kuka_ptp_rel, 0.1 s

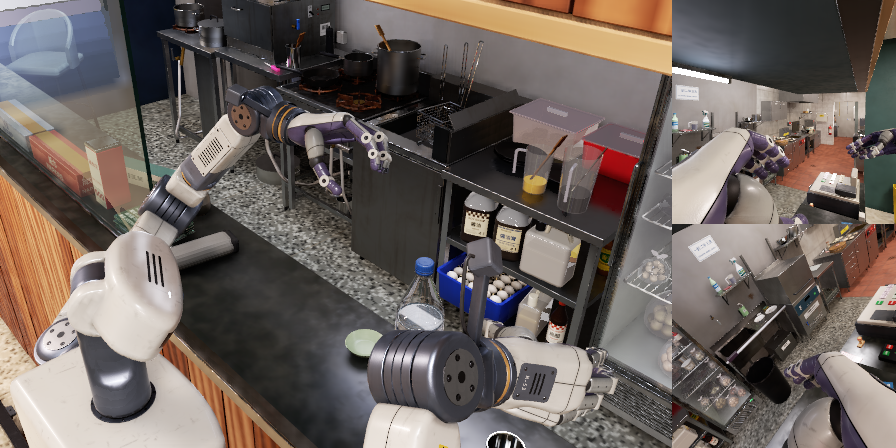R joints 50 123 7 114 110 -75 110, 353 -392 459, 75 47 -47, 47 -87 -12, 96, tips 15 -12 123, 21 106 124, 4 106 125, -13 107 122, -28 104 102. L joints 105 32 -49 93 117 -52 35, 427 -32 495, -23 -81 -54, -60 56 -57, 54, tips 15 -15 124, 21 -83 125, 4 -85 125, -12 -85 122, -27 -86 109. Torso joints 853. Base. Camera -165 -625 925, 58 62 -52, 73 -68 0

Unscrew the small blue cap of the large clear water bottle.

R: PTP_REL {A1 -3.31, A2 -1.08, A3 1.03, A4 0.92, A5 -0.53, A6 3.18, A7 -0.48}
L: PTP_REL {A1 -0.07, A2 -1.10, A3 0.23, A4 -1.88, A5 0.15, A6 -2.48, A7 -4.90}
L: GRIP(58.3)
L: SET_thumb({thumb_x 0.1, thumb_y 1.3, thumb_z -0.2})
L: SET_index({index_x 0.0, index_y 1.2, index_z -0.2})
L: SET_middle({middle_x 0.0, middle_y 3.0, middle_z -0.2})
